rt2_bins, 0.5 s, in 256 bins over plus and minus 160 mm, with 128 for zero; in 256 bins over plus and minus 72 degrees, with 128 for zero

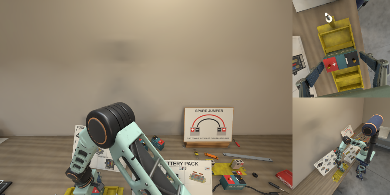R 250 421 65, -1 -1 -100, -100 -1 1, 130. Base. Camera 12 135 798, 90 0 -44, 0 -100 0

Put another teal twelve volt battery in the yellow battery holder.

0 142 113 198 128 126 136 15 128 128 128
